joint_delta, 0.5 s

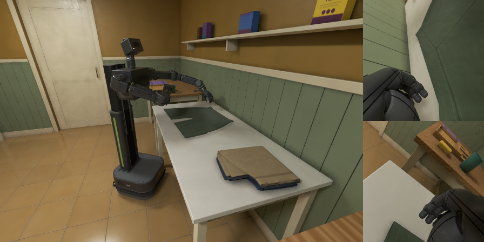R joints 66 -15 -93 93 73 -58 -10, 219 268 72, 0 0 -100, -44 90 0, 45, tips 13 11 105, 18 68 105, 3 69 105, -10 68 102, -23 69 91. L joints 74 65 -86 75 93 -37 -40, 612 433 79, 21 25 -95, -78 63 0, 46, tips 13 -11 105, 18 -68 105, 3 -69 105, -10 -68 102, -23 -70 91. Torso joints 696. Base. Camera 845 -1162 575, -28 87 -41, 95 31 -1

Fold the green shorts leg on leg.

R429494502470454486461497t500501500i500498500m500498500r500499500l500499500 L455453517407571519394496t500499500i500502501m500503500r500501500l500501500 B500500500
